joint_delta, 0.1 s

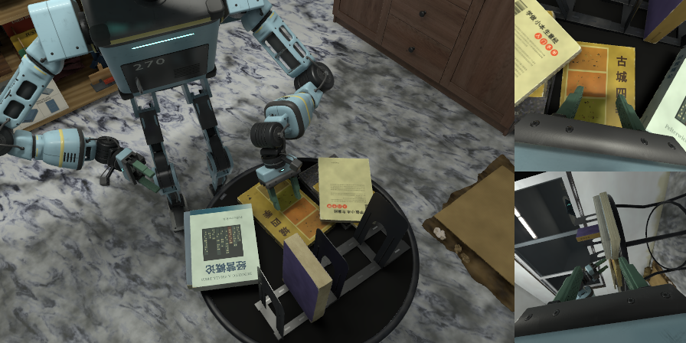R joints 63 58 -107 123 -85 -61 31, 363 -146 65, 84 54 -1, 0 -1 -100, 66. L joints 71 33 -53 105 26 -90 -119, 575 202 70, 49 9 -87, 18 -98 0, 60. Torso joints 374. Base. Camera 1188 -82 1100, -57 19 -80, 35 94 -3

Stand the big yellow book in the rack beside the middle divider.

R500500500500499500500500 L508474497428522515483500
